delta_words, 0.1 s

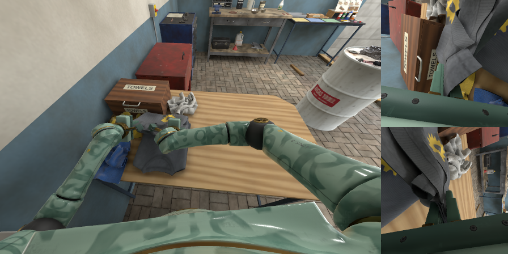R -63 496 393, 6 61 79, 8 -79 61, 8. L -277 499 411, 7 61 79, -6 79 -61, 5. Base. Head -5 52. Camera 1474, 0 79 61, 100 0 0

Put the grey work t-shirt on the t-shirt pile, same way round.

R left 3 down 22 near 25 tipaway 1 close 2 L left 2 down 22 near 24 tipaway 1 close 5 B500500500
